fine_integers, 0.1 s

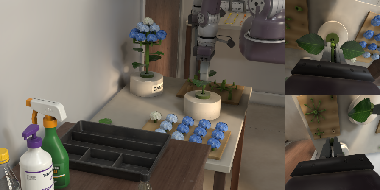R 336 -174 949, -1 0 -100, -1 100 0, 13. L 273 4 873, 0 0 -100, 1 100 0, 15. Base. Camera 1 1646 1446, 28 -89 -37, -95 -31 2
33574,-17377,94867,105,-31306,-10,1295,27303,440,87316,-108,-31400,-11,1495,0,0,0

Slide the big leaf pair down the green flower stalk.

33560,-17367,94871,105,-31307,1,0,27254,443,87020,-113,-31414,19,4,11,-4,0
